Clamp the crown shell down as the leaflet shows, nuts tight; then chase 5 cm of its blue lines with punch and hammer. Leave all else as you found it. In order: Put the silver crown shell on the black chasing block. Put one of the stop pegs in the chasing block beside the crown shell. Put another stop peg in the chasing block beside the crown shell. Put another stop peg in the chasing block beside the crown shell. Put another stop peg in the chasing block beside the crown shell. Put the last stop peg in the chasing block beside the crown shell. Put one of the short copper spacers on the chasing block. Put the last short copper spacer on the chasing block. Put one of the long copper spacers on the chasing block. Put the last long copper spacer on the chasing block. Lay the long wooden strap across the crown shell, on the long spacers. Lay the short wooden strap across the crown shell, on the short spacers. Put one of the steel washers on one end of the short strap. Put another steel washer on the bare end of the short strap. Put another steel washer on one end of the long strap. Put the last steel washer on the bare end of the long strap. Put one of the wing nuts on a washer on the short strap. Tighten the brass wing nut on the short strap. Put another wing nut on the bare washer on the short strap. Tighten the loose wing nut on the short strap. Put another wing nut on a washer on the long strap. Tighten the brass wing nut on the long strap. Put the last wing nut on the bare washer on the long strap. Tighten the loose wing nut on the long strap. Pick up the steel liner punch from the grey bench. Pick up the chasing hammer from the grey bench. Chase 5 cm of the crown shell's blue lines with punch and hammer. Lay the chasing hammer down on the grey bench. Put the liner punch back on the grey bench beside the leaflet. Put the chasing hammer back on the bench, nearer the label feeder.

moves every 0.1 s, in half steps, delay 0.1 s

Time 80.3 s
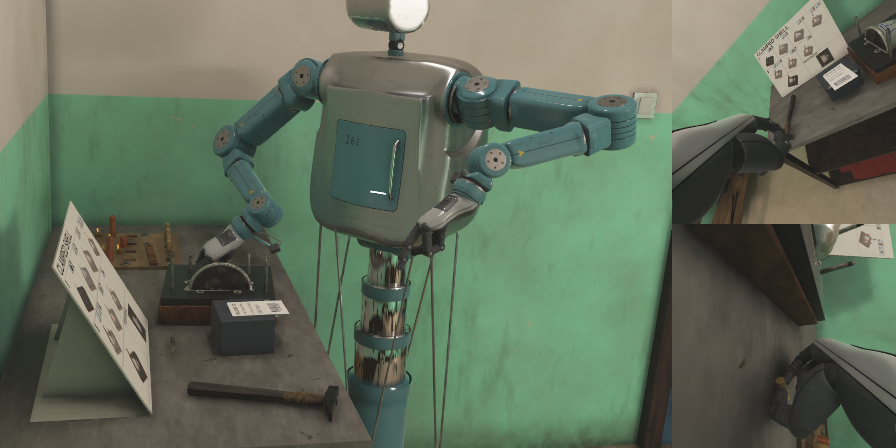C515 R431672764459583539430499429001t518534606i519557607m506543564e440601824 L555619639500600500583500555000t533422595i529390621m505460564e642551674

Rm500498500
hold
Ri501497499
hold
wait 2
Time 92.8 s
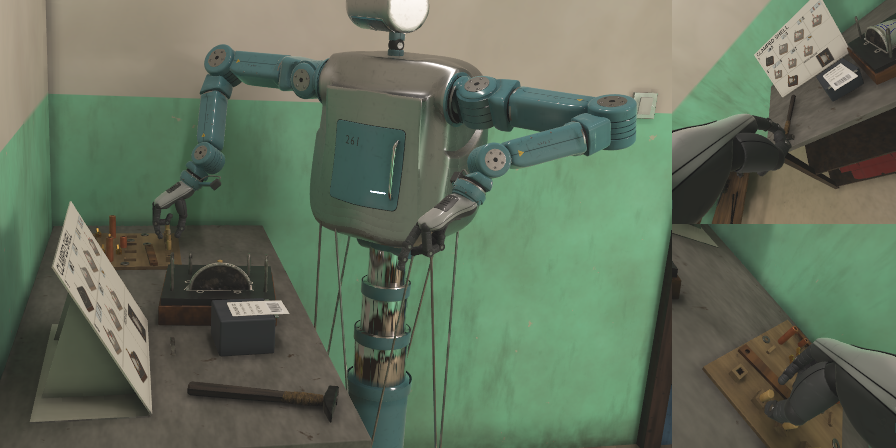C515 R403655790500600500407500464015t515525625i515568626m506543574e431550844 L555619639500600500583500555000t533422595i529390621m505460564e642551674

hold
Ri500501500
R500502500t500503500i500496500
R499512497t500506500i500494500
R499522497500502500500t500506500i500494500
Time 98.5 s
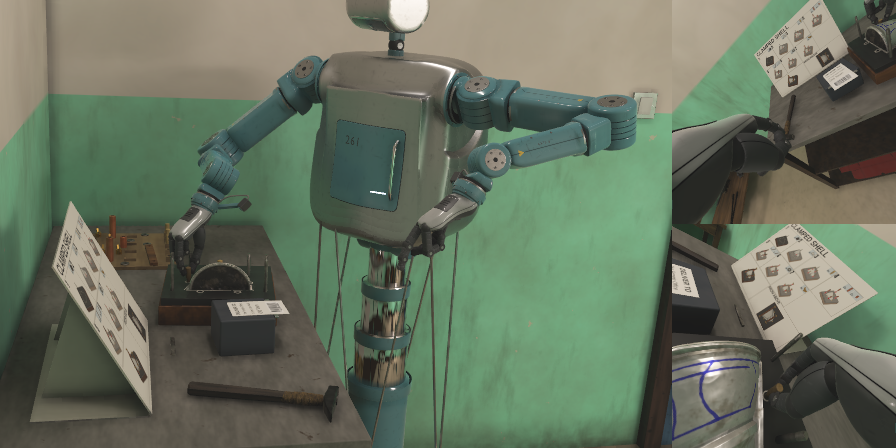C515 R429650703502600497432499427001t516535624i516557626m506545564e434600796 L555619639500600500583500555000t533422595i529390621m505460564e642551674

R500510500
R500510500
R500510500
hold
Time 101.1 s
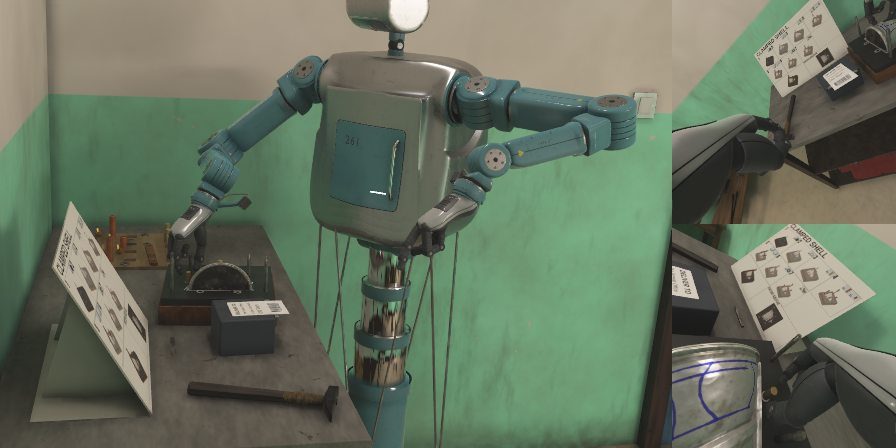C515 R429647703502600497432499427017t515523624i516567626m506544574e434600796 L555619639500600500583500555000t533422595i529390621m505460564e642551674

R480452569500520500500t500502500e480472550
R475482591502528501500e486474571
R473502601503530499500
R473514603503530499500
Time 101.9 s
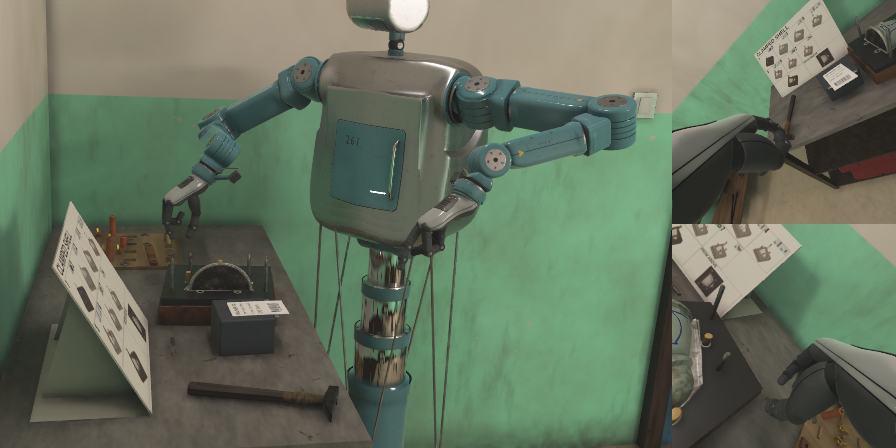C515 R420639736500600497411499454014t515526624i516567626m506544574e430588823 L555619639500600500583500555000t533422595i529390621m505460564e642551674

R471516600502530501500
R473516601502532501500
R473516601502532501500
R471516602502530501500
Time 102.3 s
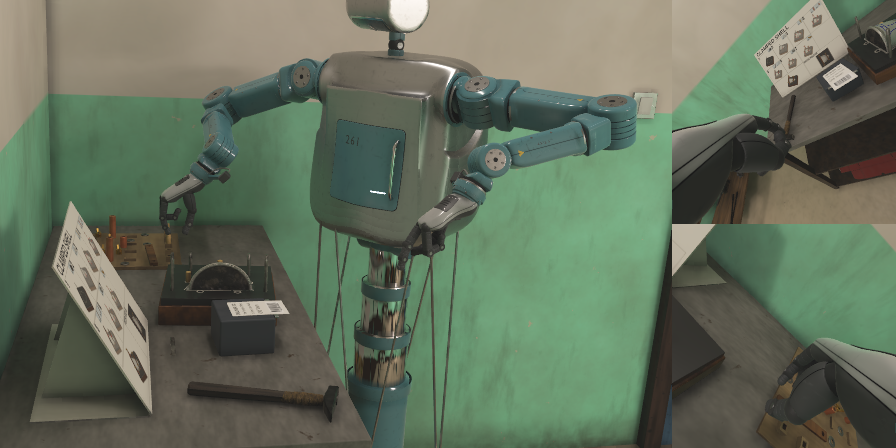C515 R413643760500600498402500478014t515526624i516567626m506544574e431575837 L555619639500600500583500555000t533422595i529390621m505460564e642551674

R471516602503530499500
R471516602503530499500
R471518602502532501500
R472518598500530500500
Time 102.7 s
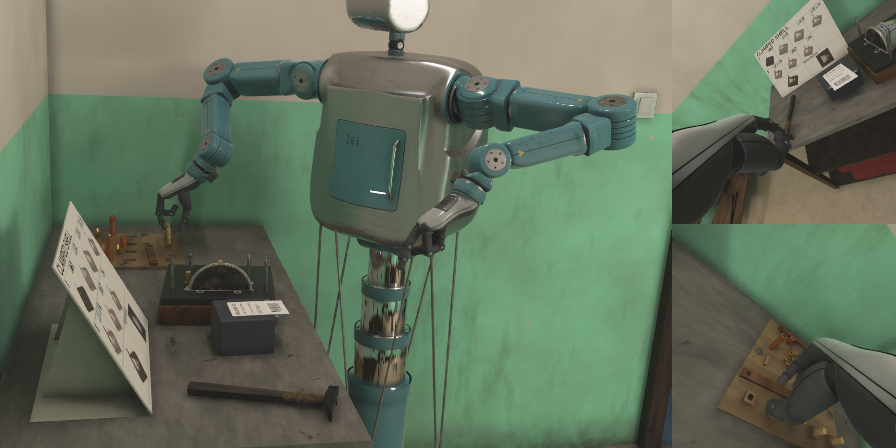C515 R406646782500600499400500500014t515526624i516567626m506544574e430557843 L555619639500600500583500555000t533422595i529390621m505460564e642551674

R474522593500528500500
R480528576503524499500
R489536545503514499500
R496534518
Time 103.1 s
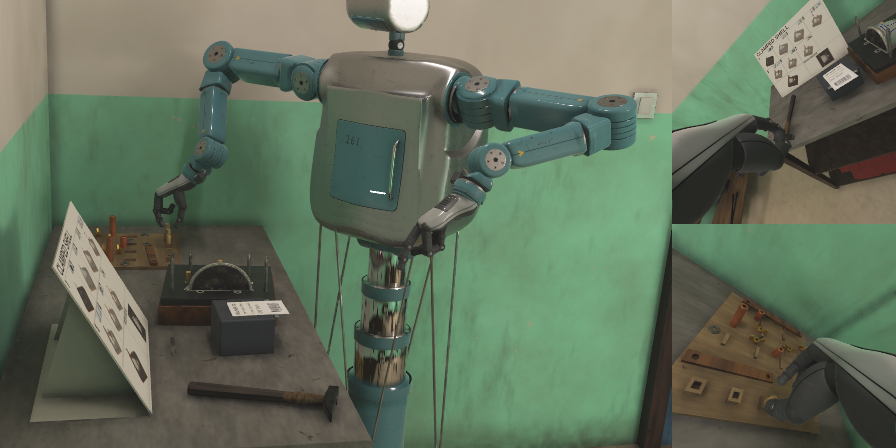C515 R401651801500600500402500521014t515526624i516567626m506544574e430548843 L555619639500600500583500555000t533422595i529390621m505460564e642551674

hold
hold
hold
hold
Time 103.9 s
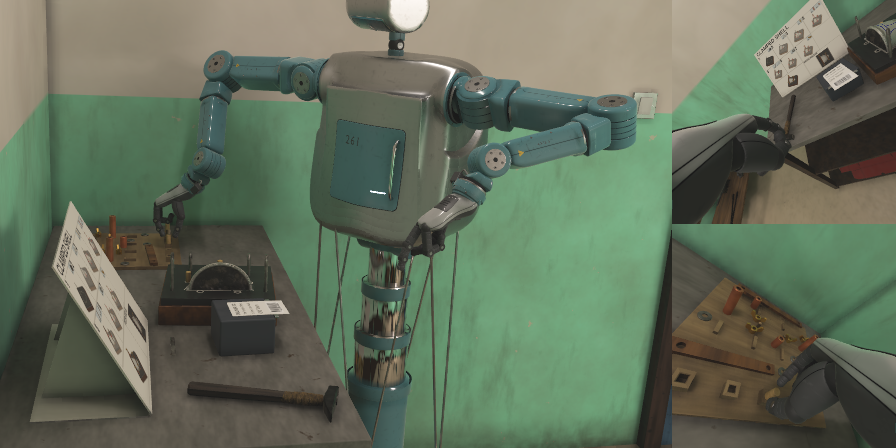C515 R400658803500600500403500523009t515529624i516563626m506544574e430554844 L555619639500600500583500555000t533422595i529390621m505460564e642551674

R500512500t500504500i501494500
R500506500t500504500i501494500
Rt500505500i501493500
Rt500504499i500495498m500500499
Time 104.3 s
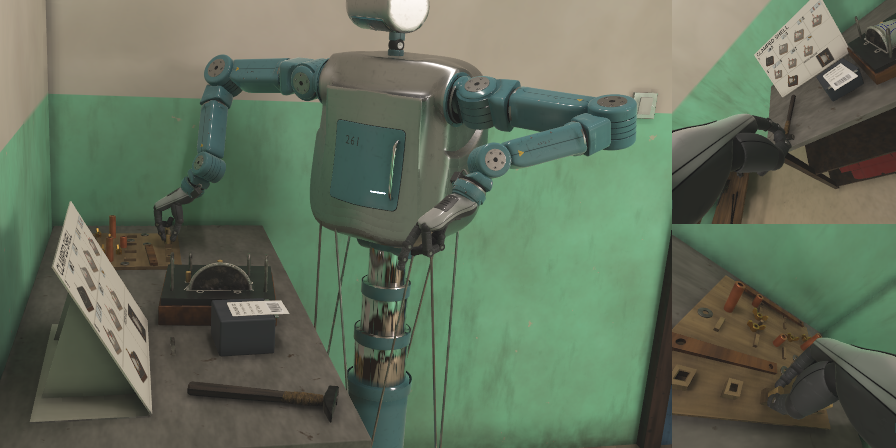C515 R400660803499600500403499523002t516533625i516557626m506544574e431557844 L555619639500600500583500555000t533422595i529390621m505460564e642551674

Rt500509497i501490496m500500497
Rt501514495i502486494
Ri503486494m500500497
Rt502515495i503485494m500500497
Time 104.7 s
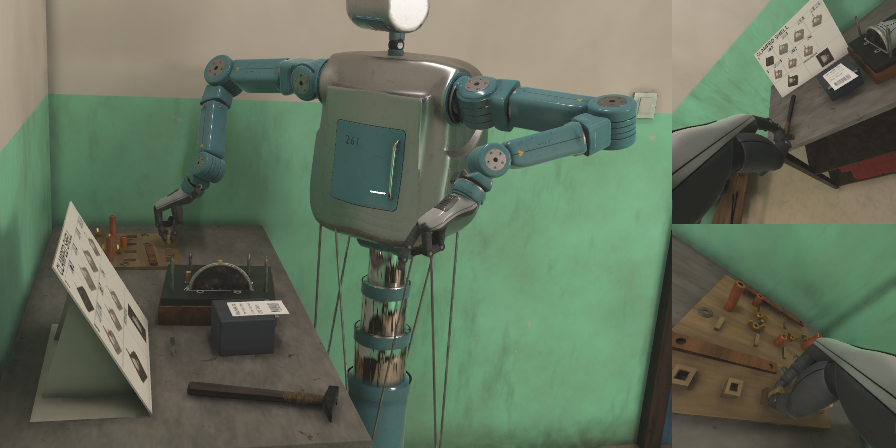C515 R400661803500600500403500523001t515534624i516556626m506544572e431557844 L555619639500600500583500555000t533422595i529390621m505460564e642551674

Rm500500497
Rm500500497
Rm500500497
R500490500
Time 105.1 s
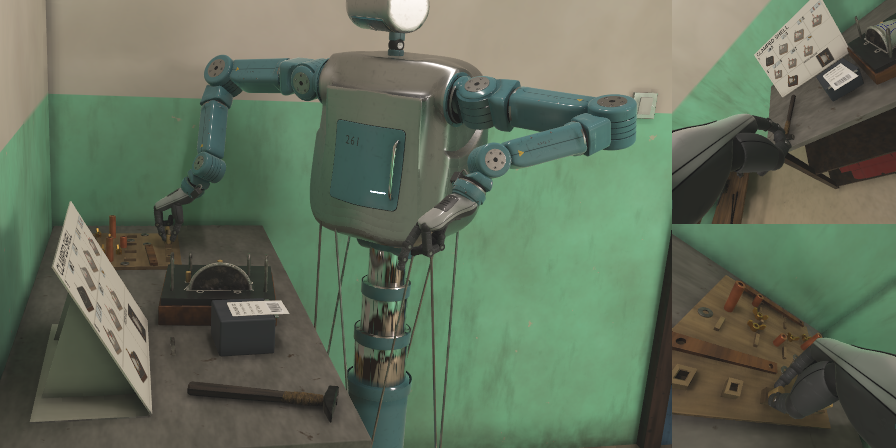C515 R400661803499600500403500523000t515535624i517556626m506544568e431557844 L555619639500600500583500555000t533422595i529390621m505460564e642551674

R500470500m500500497
R505450491500496500500
R515434476500486500500
R524442462500476500500m500501498
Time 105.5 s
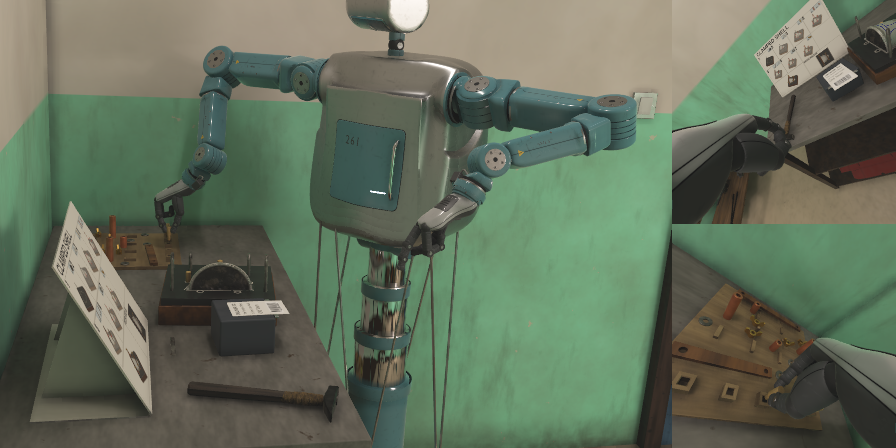C515 R401653802499600500402500521000t515535624i517556626m506544565e430551843 L555619639500600500583500555000t533422595i529390621m505460564e642551674

R532464450500468500500
R537484443500464500500
R538490441500462500500
R538490439500462500500
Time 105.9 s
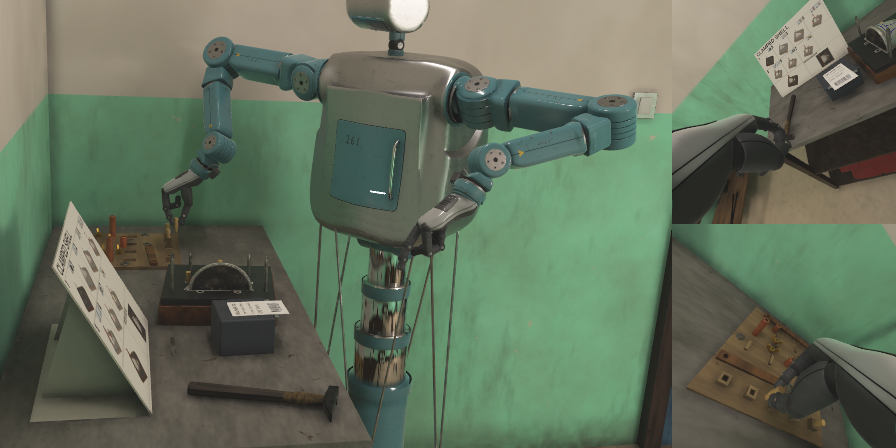C515 R408646791499600500400499497001t515535624i517556626m506545563e430545842 L555619639500600500583500555000t533422595i529390621m505460564e642551674

R538490439500462500500
R539490442500462500500
R539490442498462499500t503515495
R538490441499462497500
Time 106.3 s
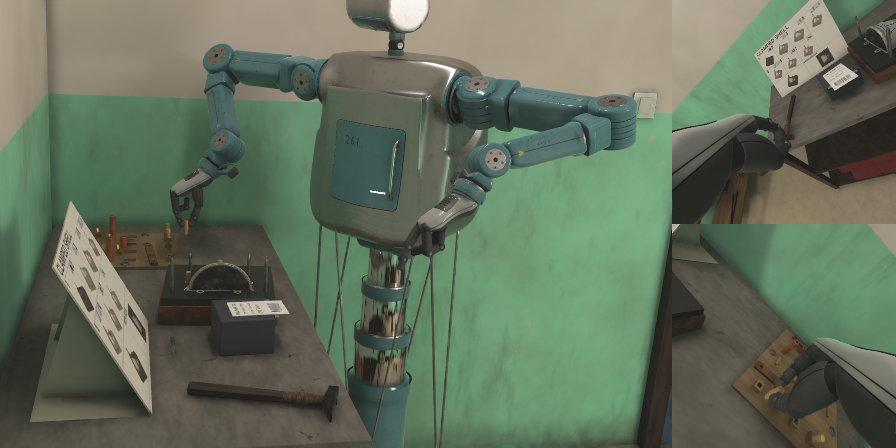C515 R416644779499600500405499469001t515535624i517556626m506545563e430550843 L555619639500600500583500555000t533422595i529390621m505460564e642551674

R538490439501462498500
R538490439500462500500
R538490441498462499500
R539490442498462499500
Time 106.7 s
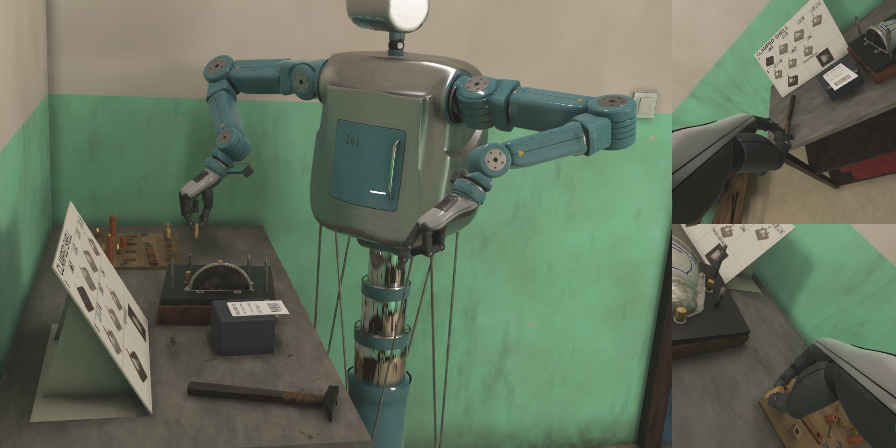C515 R424641766500600500417500444001t516535624i517556626m506545563e430557843 L555619639500600500583500555000t533422595i529390621m505460564e642551674

R540490440500462500500
R538490439500464500500
R538490441500464500500e498548480
R538490441500462500500
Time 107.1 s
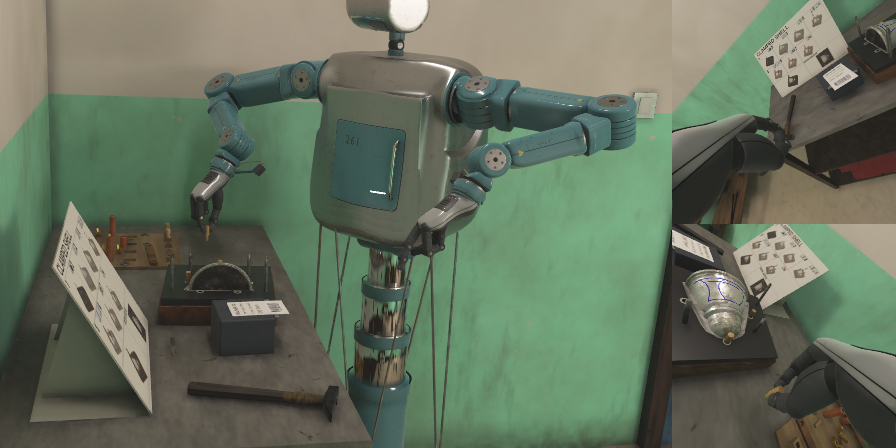C515 R433639753500600500435500424001t516535624i517556626m506545563e431569841 L555619639500600500583500555000t533422595i529390621m505460564e642551674

R538490441498462499500
R539490442498462499500
R538490441500462500500
R538490441500462500500
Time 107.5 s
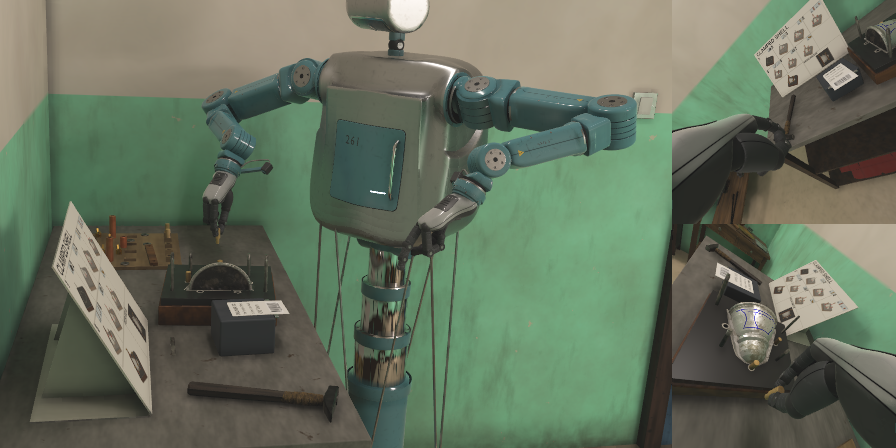C515 R441637741500600499459499409001t516535624i517556626m506545563e431579835 L555619639500600500583500555000t533422595i529390621m505460564e642551674

R538490441500462500500
R538490441500462500500t504515495
R540488440500462500500
R539490442498462499500
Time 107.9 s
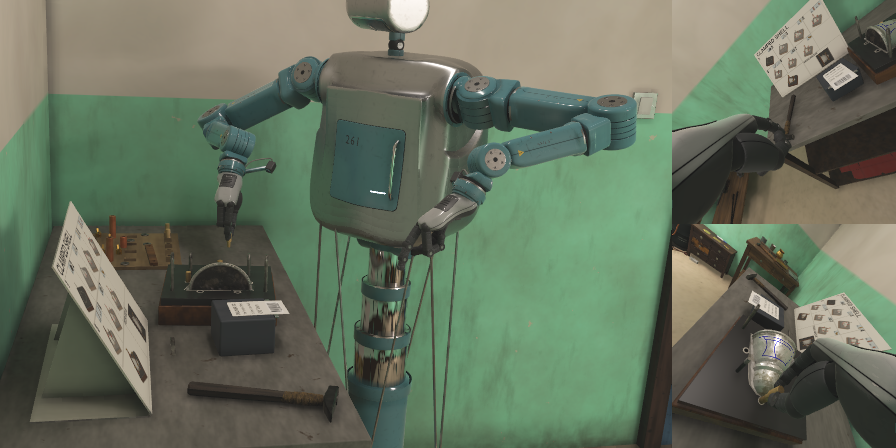C515 R449635728499600500486500401001t516535624i517556626m506545563e430587823 L555619639500600500583500555000t533422595i529390621m505460564e642551674

R538490441499462497500
R538492441501464498500
R538498439500464500500
R536520447500466500500
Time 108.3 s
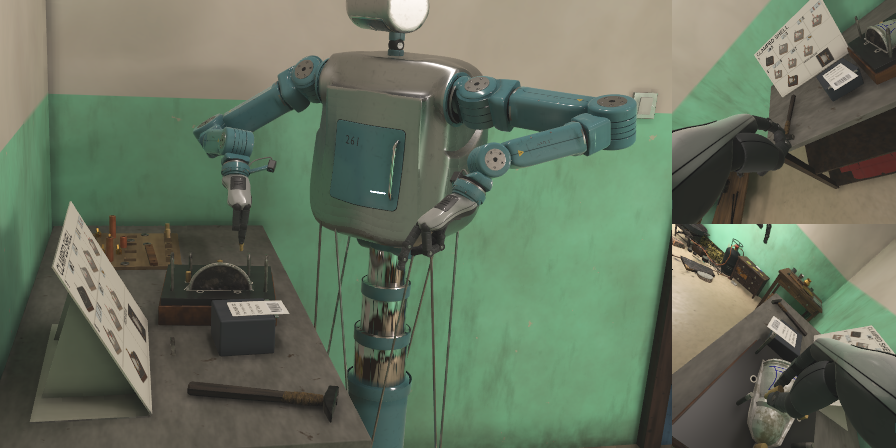C515 R458633715500600500514500401001t517535624i517556626m506545563e429592809 L555619639500600500583500555000t533422595i529390621m505460564e642551674

R528550455500472500500
R519564469498480499500
R509558486498490499500
R503540499
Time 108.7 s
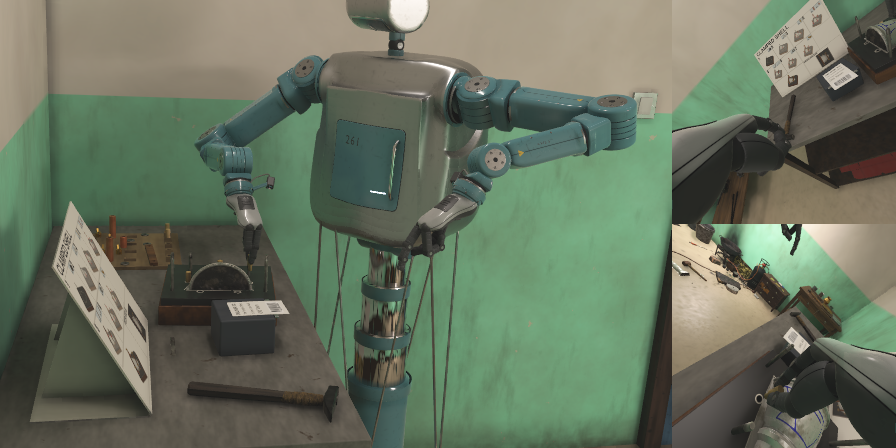C515 R463643707501600500532500405001t517535624i517556626m506545563e432597798 L555619639500600500583500555000t533422595i529390621m505460564e642551674

hold
R500504500
hold
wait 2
R501502498497500503500
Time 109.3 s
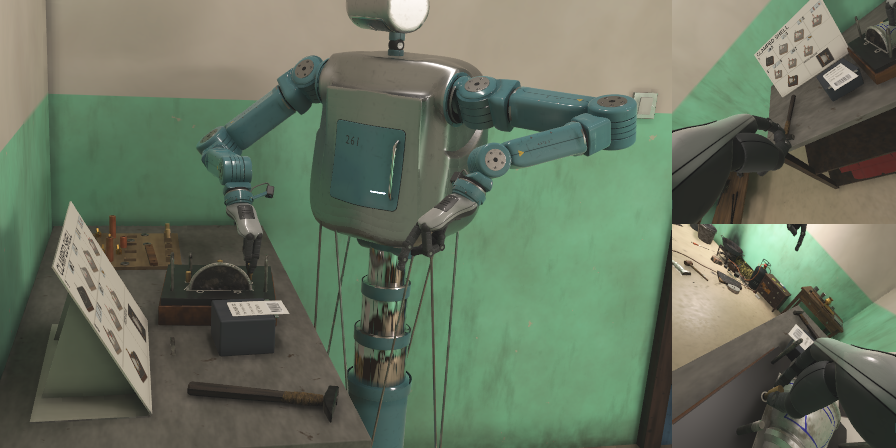C515 R463647707500600499532499405001t517535624i517556626m506545563e433599798 L555619639500600500583500555000t533422595i529390621m505460564e642551674

R500506494492500504500
R500506494492500504500
R499504496
R501504498t501515495
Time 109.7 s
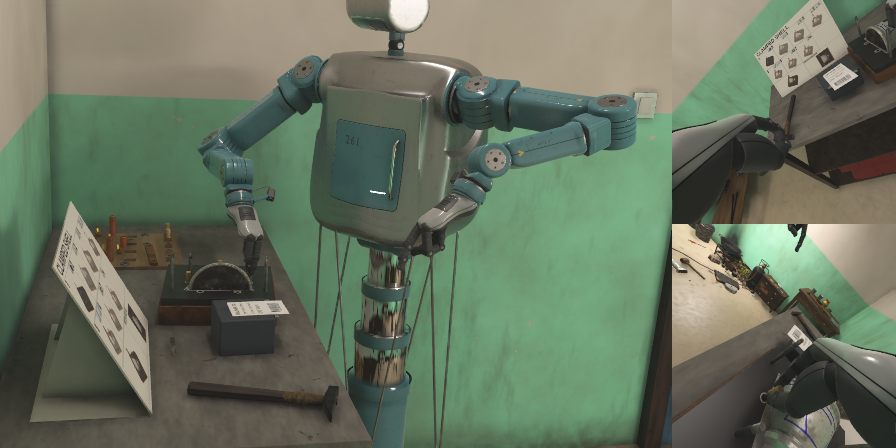C515 R463648706499600496532497405001t517535624i517556626m506545563e434600799 L555619639500600500583500555000t533422595i529390621m505460564e642551674

R500506500
R500506500
hold
R500508500
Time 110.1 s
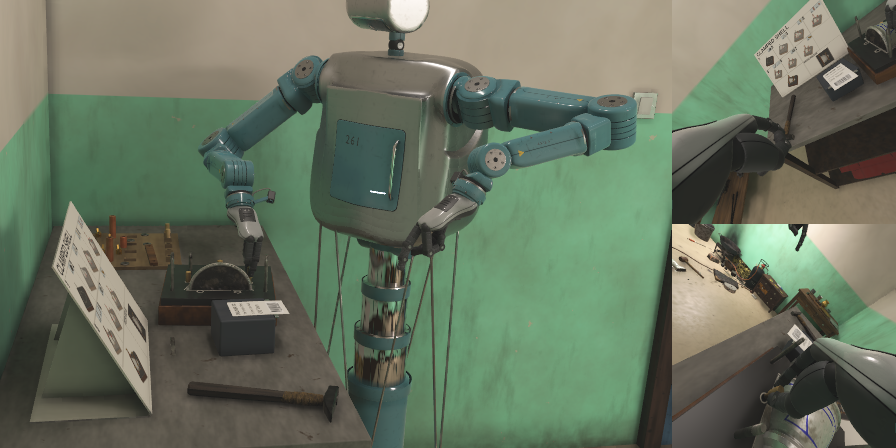C515 R463648706498600495532496405001t517535624i517556626m506545563e434600799 L555619639500600500583500555000t533422595i529390621m505460564e642551674

R500500500
hold
hold
hold
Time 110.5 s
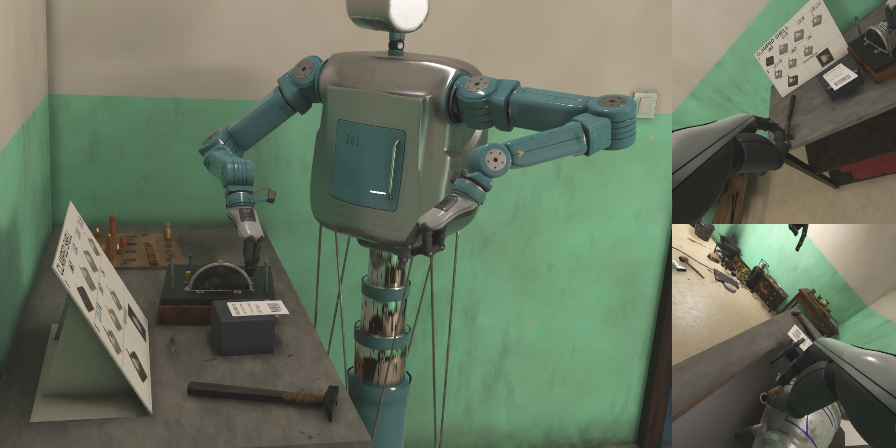C515 R463648706498600495532496405001t517535624i517556626m506545563e434600799 L555619639500600500583500555000t533422595i529390621m505460564e642551674

hold
hold
R499500502
R499498504
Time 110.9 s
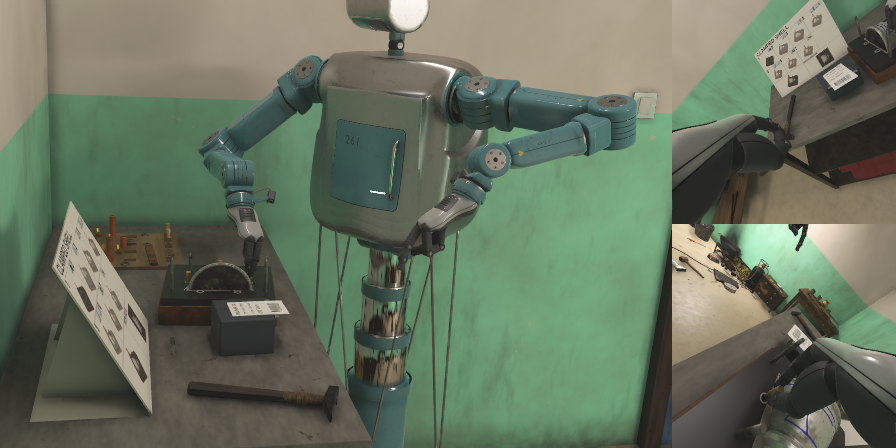C515 R463648706498600495532496405001t517535624i517556626m506545563e434600799 L555619639500600500583500555000t533422595i529390621m505460564e642551674

R501498504
R501500503502500501500
R500502500
R500504500
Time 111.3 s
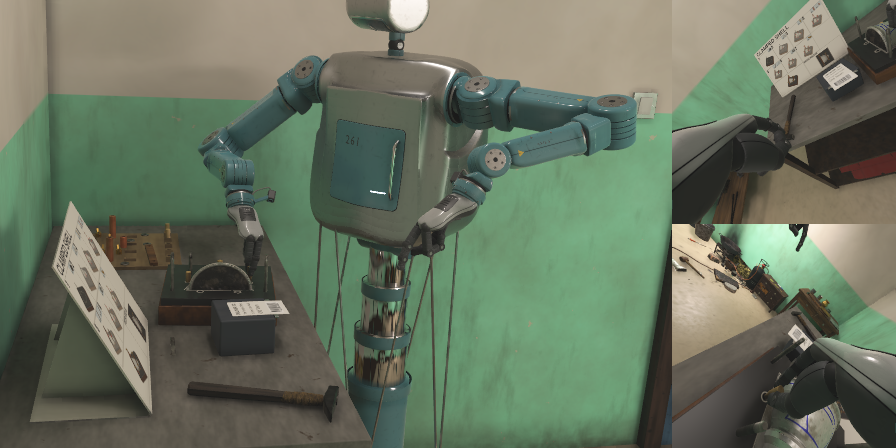C515 R463648706498600496532497405001t517535624i517556626m506545563e434600799 L555619639500600500583500555000t533422595i529390621m505460564e642551674

R500504500
R500504500
R500506500
R500508500
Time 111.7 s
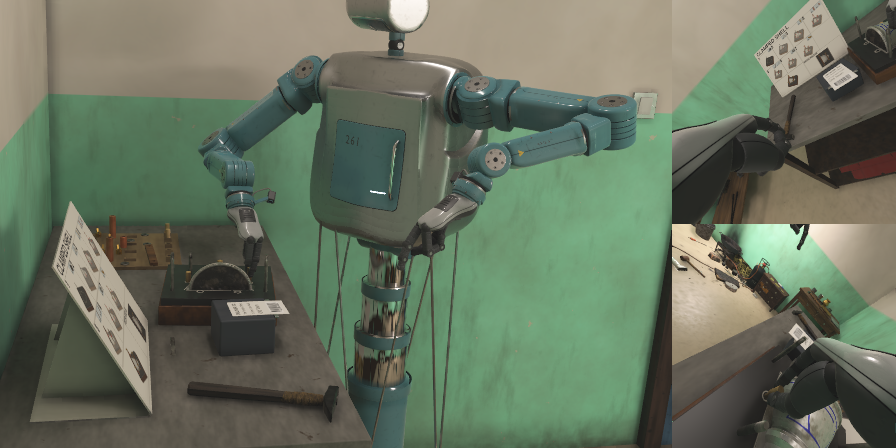C515 R463649706498600496532497405001t517535624i517556626m506545563e434600799 L555619639500600500583500555000t533422595i529390621m505460564e642551674

R500508500
R500508500
R500510500
R500510500
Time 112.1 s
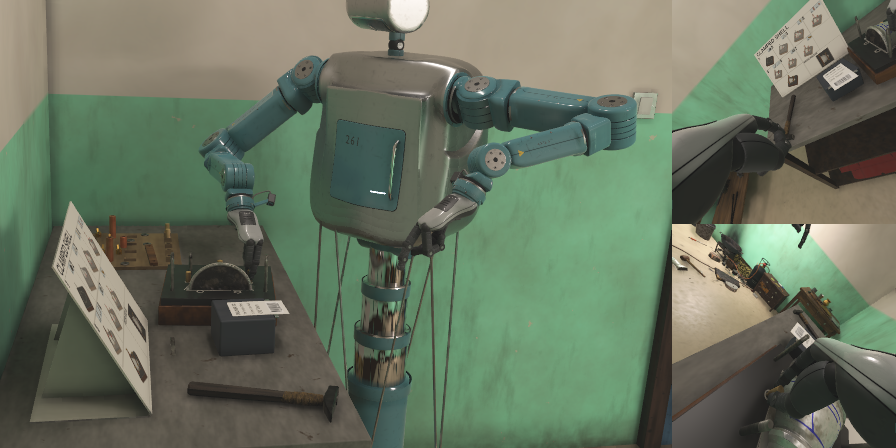C515 R463651706498600496532497405001t517535624i517556626m506545563e435601799 L555619639500600500583500555000t533422595i529390621m505460564e642551674

R499510502
R500500500
R498498499
R498500499
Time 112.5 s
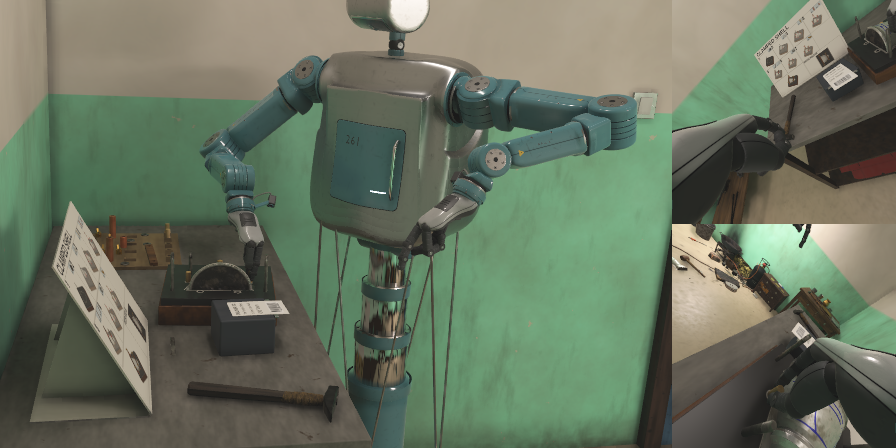C515 R464651706498600496532497405001t517535624i517556626m506545563e435601799 L555619639500600500583500555000t533422595i529390621m505460564e642551674

hold
hold
hold
hold
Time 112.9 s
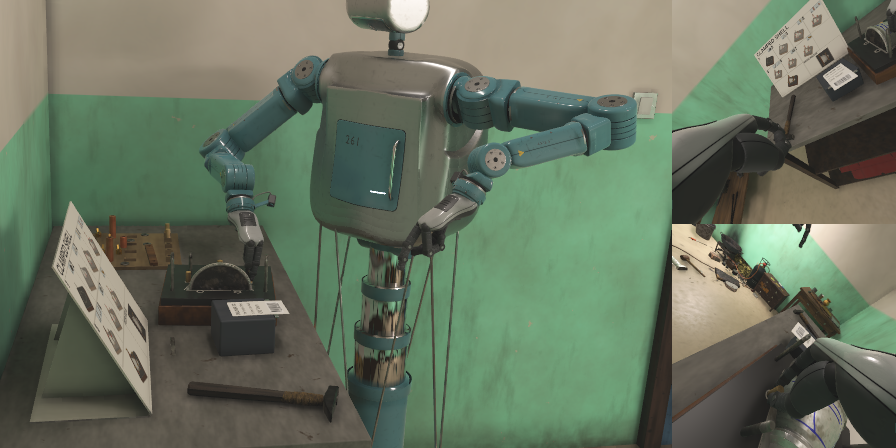C515 R463651706498600496532497405001t517535624i517556626m506545563e435601799 L555619639500600500583500555000t533422595i529390621m505460564e642551674

hold
R501502503
hold
R500504500
R500506500
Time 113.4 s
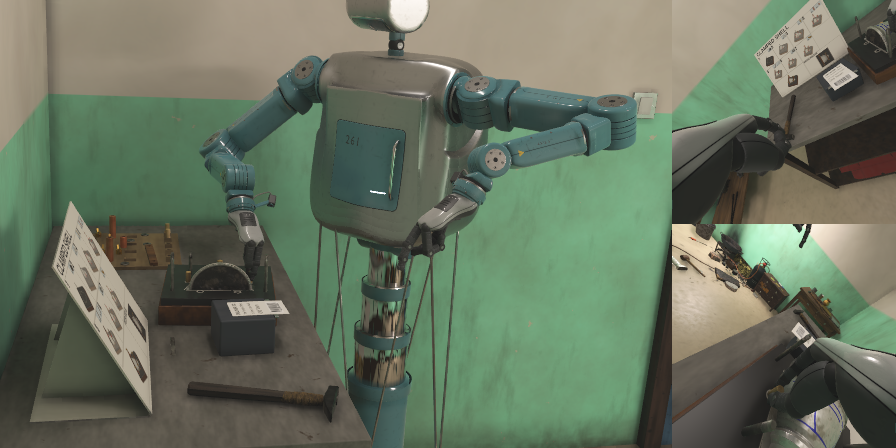C515 R464651706498600496532497405001t517535624i517556626m506545563e435601800 L555619639500600500583500555000t533422595i529390621m505460564e642551674

R500506500
R500508500
hold
hold
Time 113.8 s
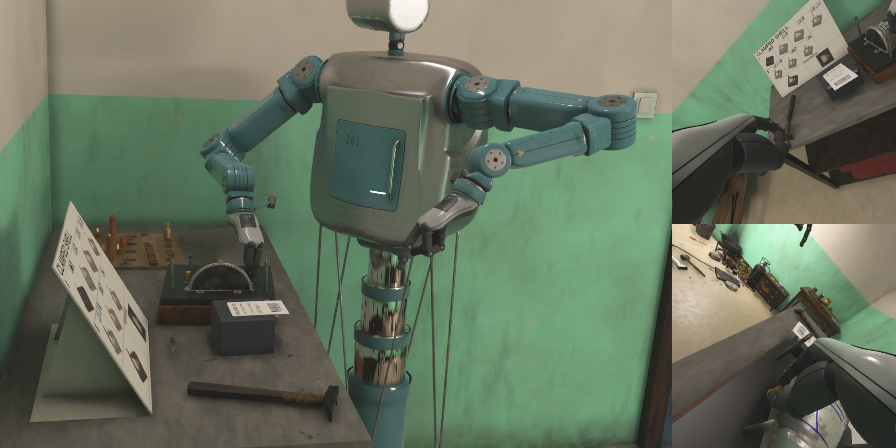C515 R463652706498600496532497405001t517535624i517556626m506545563e435601799 L555619639500600500583500555000t533422595i529390621m505460564e642551674

Rt501511496i501489496
Rt500504499i500496499
Rt500499500i500501500
Rt500499500i500501500
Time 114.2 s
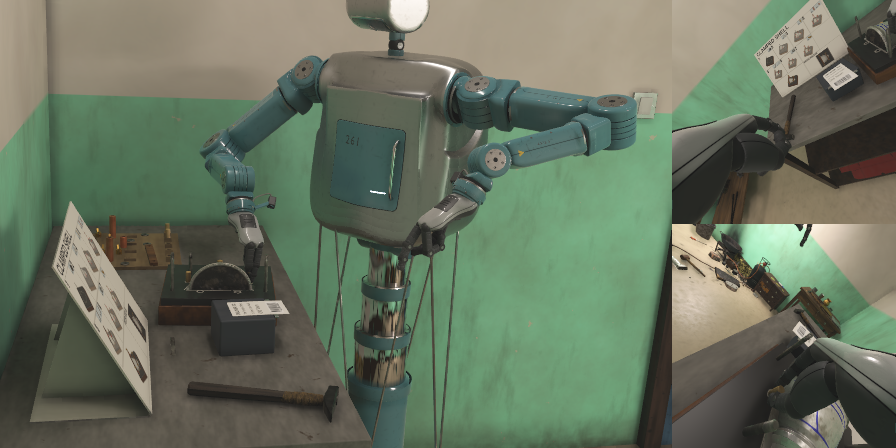C515 R464652706498600496532497405002t516534624i517557626m506545563e435601799 L555619639500600500583500555000t533422595i529390621m505460564e642551674

Rt500498500i500501500
R500502500t500498500i500502500
Rt500494500i499507499m500500502
Rt500495500i499507499m500501504
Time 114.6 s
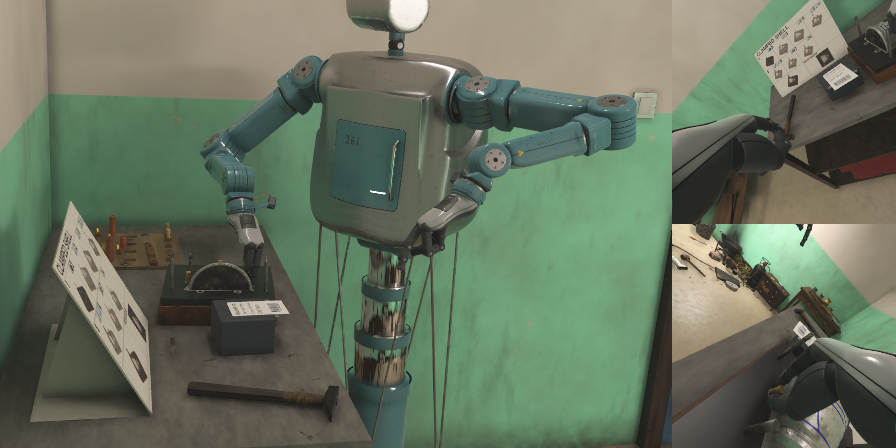C515 R464652706498600496532497405006t516532624i517559626m506545563e435601799 L555619639500600500583500555000t533422595i529390621m505460564e642551674

Rt499498500m500500505
Ri499502500m500499507
hold
Rm500500502
